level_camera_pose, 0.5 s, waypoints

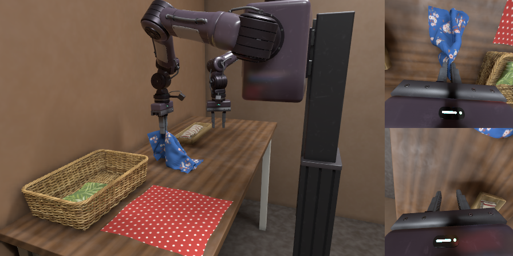R 115 372 1283, 0 100 0, -100 0 2, 37. L -131 342 1120, 0 100 -6, -39 -6 -92, 8. Base. Camera 489, -1 29 96, 100 3 0
R529593571500600500400500502037 L467585530500600494461494408008 B500500500

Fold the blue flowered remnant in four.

L461592532503600493461494408006
